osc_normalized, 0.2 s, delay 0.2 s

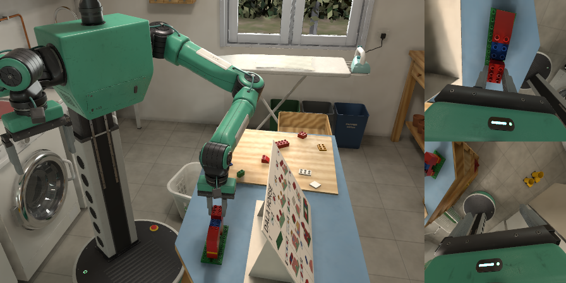R 445 -369 412, 0 0 -100, 0 -100 0, 110. L 600 26 94, 1 0 -100, -82 -57 -1, 31. Base. Camera 1193 -569 840, -62 60 -50, 71 71 -2

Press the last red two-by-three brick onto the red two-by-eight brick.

[0.000, 0.000, 0.000, 0.000, 0.000, 0.000, -1.00, 0.009, -0.019, -0.010, 0.017, 0.003, -0.005, 0.98, 0.000, 0.000, 0.000]
